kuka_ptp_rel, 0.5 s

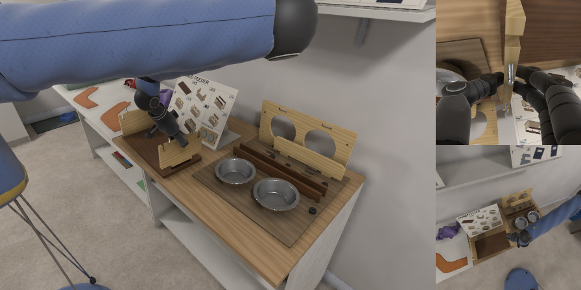R joints 98 45 -118 134 -64 -42 102, 646 -201 151, 51 3 -86, 28 94 19, 8, tips 0 -16 175, 15 15 177, -15 15 178. Torso joints 782. Base. Camera 55 -794 685, 68 48 -56, 57 -82 0

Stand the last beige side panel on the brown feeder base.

PTP_REL {A1 -1.95, A2 2.49, A3 0.69, A4 -0.92, A5 4.64, A6 0.07, A7 -6.87}
GRIP(0.1)
